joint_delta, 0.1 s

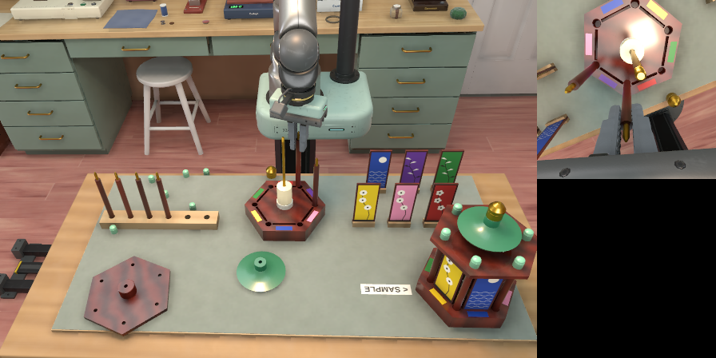R joints 4 3 6 131 0 46 22, 380 10 183, 0 0 -100, -34 -94 0, 11. Torso joints 519. Camera 1188 8 820, -74 -6 -67, -5 100 -4

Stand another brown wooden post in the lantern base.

R500498500505500498499489
